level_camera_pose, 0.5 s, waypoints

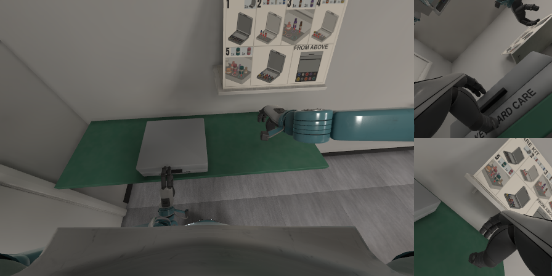R 211 398 342, -1 98 20, -1 -20 98, 49, tips 15 15 125, 21 79 125, 4 79 125. L -170 606 239, -8 9 99, 1 100 -9, 63, tips 15 -9 124, 21 -84 126, 4 -90 125. Base. Camera 662, 0 81 59, 100 0 0
R553600335499598520499480598049t500500500i500500500m500500500 L458651310492509599501600491063t500500500i500500500m500500500 B500500500

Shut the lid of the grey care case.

R553600335500598520499480598049 L458650304492510599501600490060i500501500m500504500 B500499500
